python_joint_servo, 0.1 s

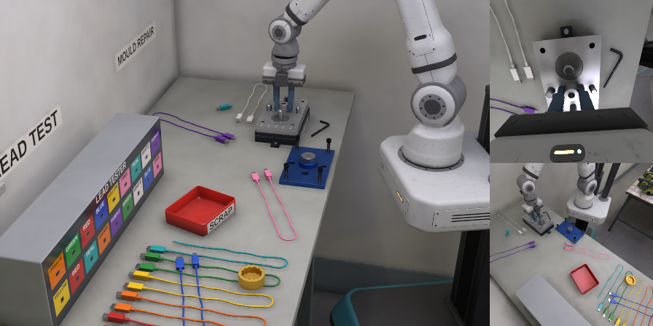R joints 34 16 123 0 40 76, 404 -234 68, 0 0 -100, -94 35 0, 26. Torso joints 427. Camera 700 1520 881, -9 -87 -49, -99 11 -1
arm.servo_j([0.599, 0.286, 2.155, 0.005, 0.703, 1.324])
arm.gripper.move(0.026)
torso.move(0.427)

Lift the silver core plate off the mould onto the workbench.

arm.servo_j([0.598, 0.277, 2.151, 0.004, 0.718, 1.325])
arm.gripper.move(0.015)
